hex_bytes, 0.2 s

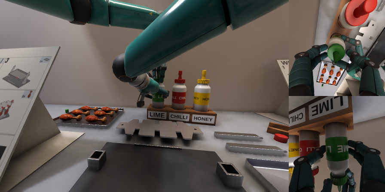R 62 83 442, 47 46 76, -85 -2 53, 50, tips 0 -34 145, 12 34 146, -12 34 147. L 67 7 448, 0 100 0, 14 0 -99, 46, tips 0 32 145, 12 -31 146, -12 -31 146. Base. Head 37 11. Camera 189, 0 19 98, 100 0 0

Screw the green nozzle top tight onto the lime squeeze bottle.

800800800800800800B7A80080080080080080080080080080C7FF7FF80480327FA0A800800800800800800800800800800800800800800
